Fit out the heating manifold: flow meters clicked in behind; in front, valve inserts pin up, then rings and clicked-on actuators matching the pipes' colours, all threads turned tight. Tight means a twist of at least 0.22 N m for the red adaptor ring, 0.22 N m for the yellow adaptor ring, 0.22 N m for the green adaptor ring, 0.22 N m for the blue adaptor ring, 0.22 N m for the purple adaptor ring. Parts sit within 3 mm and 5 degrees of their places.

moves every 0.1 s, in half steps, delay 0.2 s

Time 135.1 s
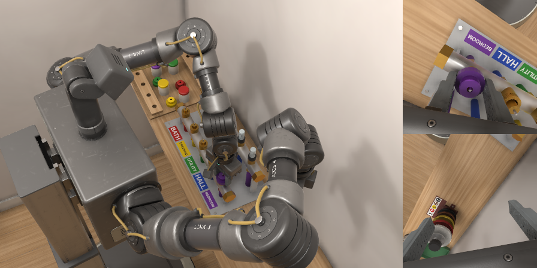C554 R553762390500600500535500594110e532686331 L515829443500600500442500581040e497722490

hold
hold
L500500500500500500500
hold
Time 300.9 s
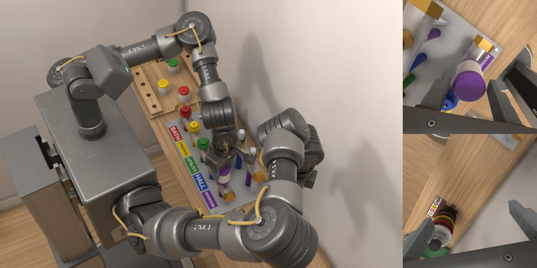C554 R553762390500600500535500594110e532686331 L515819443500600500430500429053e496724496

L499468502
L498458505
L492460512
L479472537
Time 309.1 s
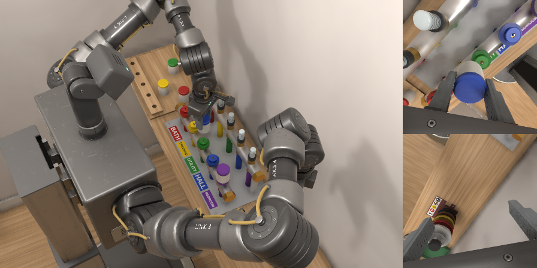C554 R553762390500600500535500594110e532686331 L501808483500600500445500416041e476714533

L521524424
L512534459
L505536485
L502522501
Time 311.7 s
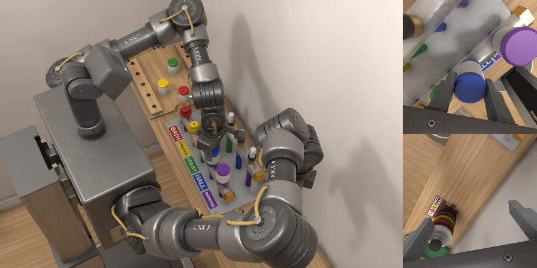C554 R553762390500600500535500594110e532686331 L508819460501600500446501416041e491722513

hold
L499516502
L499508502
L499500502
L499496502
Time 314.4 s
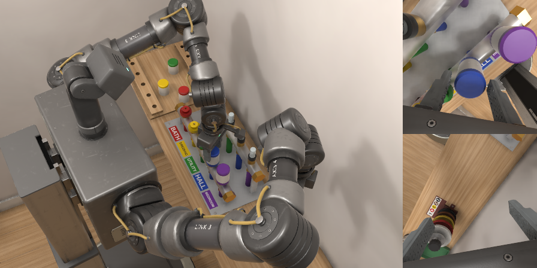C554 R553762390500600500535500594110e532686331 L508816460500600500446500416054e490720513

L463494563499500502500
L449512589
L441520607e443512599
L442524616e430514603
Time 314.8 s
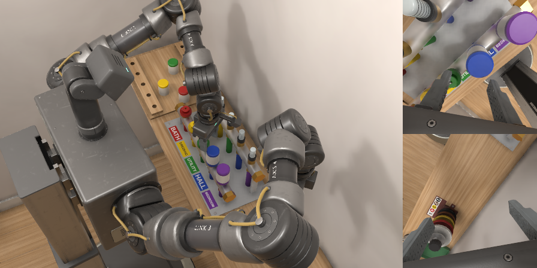C554 R553762390500600500535500594110e532686331 L505810465500600500446500416054e485716520

L443524619e420518602
L448524617e412522599
L452524617e406528594
L455524620e396526587
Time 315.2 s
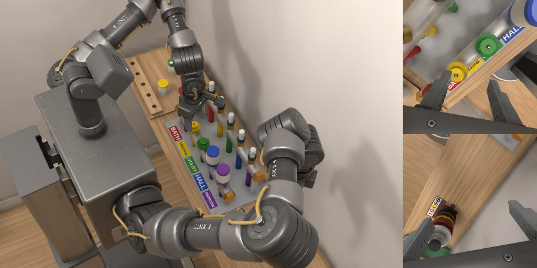C554 R553762390500600500535500594110e532686331 L491815491500600500446500416054e470719542

L458524624e392530575
L464524624e390530565
L466524625e393530553
L471524625e401526541
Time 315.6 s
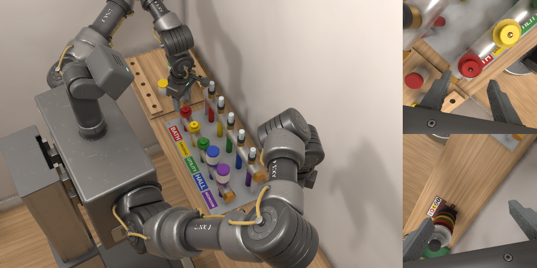C554 R553762390500600500535500594110e532686331 L482820516499600499446499416054e449725560

L474524627
L480522624
L483522628
L487524628
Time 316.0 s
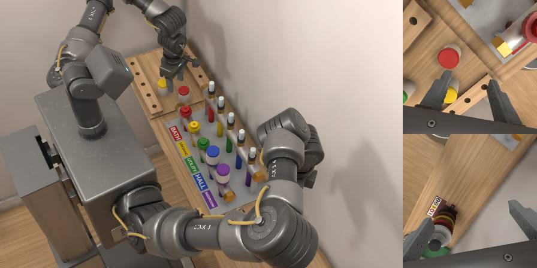C554 R553762390500600500535500594110e532686331 L475825542499600499446499416054e427731570

L490524625e471514507
L495522614e488508503
L500520598503500499500
L503522567
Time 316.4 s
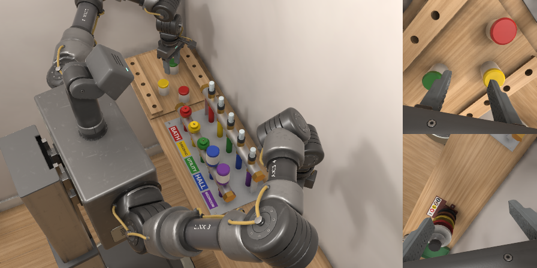C554 R553762390500600500535500594110e532686331 L471831569499600499446498416054e416736572

L503522538e505524502
L502514514e501522503
hold
L503500499
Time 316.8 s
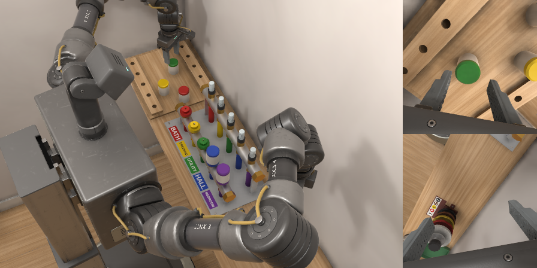C554 R553762390500600500535500594110e532686331 L471835584499600499446499416054e417739573

hold
hold
hold
hold
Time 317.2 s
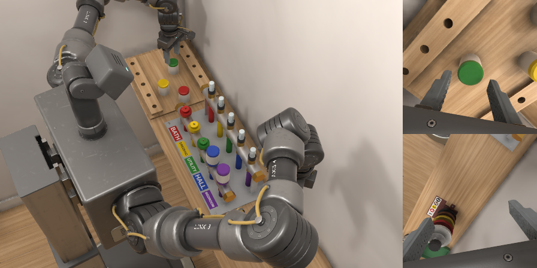C554 R553762390500600500535500594110e532686331 L471836585500600500446500416054e417741573

L501500498
hold
hold
hold
L501520498
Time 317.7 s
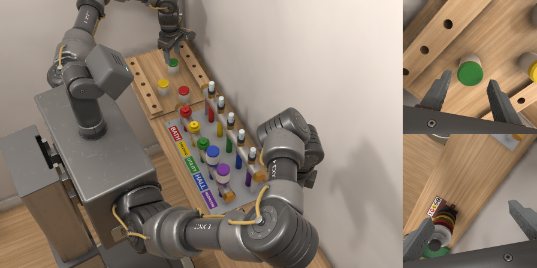C554 R553762390500600500535500594110e532686331 L471836585500600500446500416054e417741573

L499540497
L499548497
L500544500
L500528500
hold
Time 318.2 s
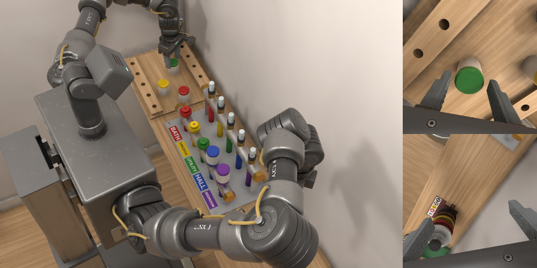C554 R553762390500600500535500594110e532686331 L471841585500600500446500416054e419744573

hold
L500498500501498498477
L500500500
L500500500500500500500
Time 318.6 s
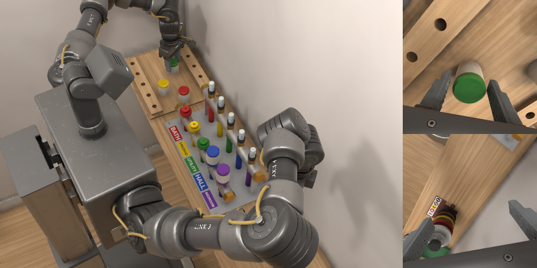C554 R553762390500600500535500594110e532686331 L471846584500600500446500416054e420746573

hold
L500500500
hold
hold
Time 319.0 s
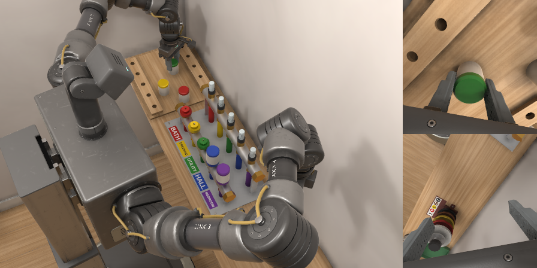C554 R553762390500600500535500594110e532686331 L471846585500600500446500416041e419746573

hold
L500484500
L500466500
L502444496
L501430487
L510414463
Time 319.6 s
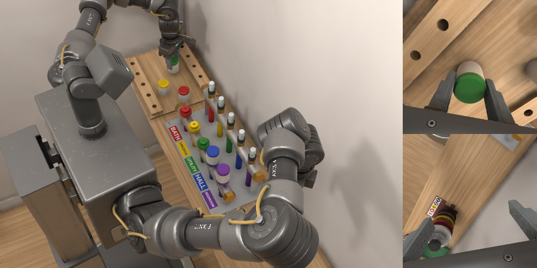C554 R553762391500600500535500594110e532686331 L471844585500600500446500416041e418745573

L518408436e501452494
L524422408e515454491
L530444389e529458489
L532464379499502502500e549458484
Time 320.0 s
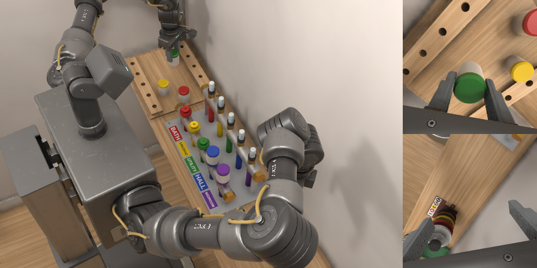C554 R553762391500600500535500594110e532686331 L473829580500600500446500416041e416736572

L534476375e561460481
L534480370e569466478
L533480372e576472472
L533480372498502499500e583474465
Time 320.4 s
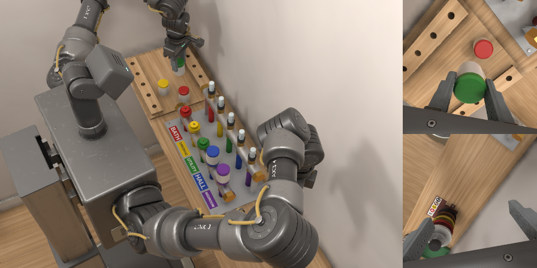C554 R553762390500600500535500594110e532686331 L480817553500600501446501416041e425728569

L534480370e589470457
L533480372
L535480373
L534480375
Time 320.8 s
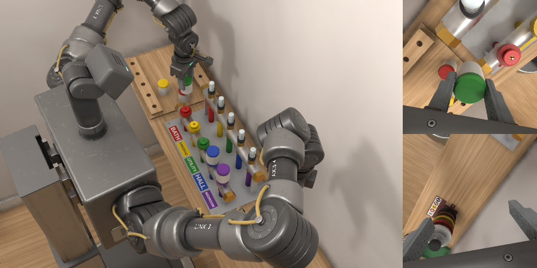C554 R553762390500600500535500594110e532686331 L487813527500600501445501417041e443722562

L534480375
L532482374e589476413
L529486380e580480409
L525502399e567496423
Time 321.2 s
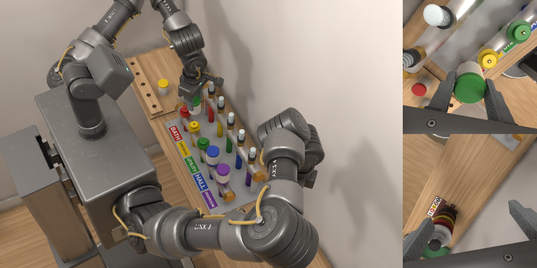C554 R553762390500600500535500594110e532686331 L494809501500600501445501417041e463717548

L518520425498502499500e554516443
L512534459e537526466
L504536486
L500522500
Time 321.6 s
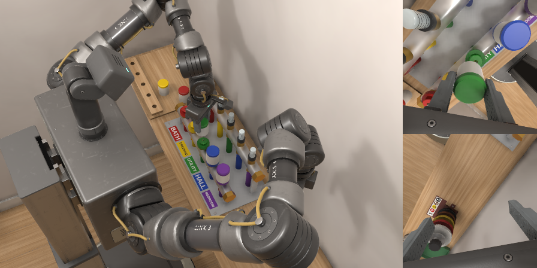C554 R553762390500600500535500594110e532686331 L500809479500600501444500417041e478716531

L499508502500500500500
hold
hold
L500502500
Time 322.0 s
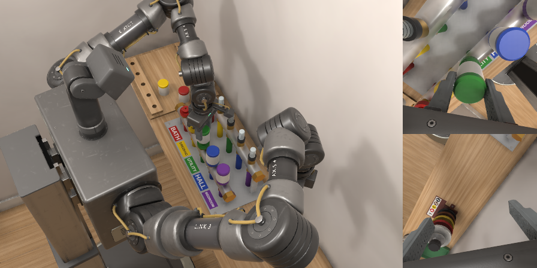C554 R553762391500600500535500594110e532686331 L501814477500600500444500417041e481719529

L500504500
L497510501
L498512499
L498514499
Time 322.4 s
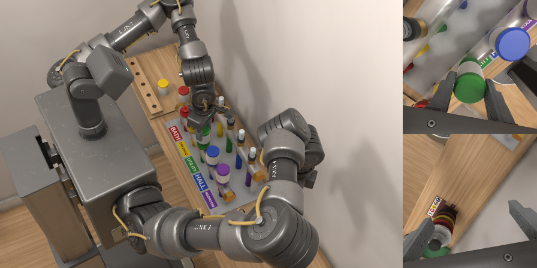C554 R553762390500600500535500594110e532686331 L501815477500600500444500417041e481720529

L500516500
L500516500
L500516500
L500516500
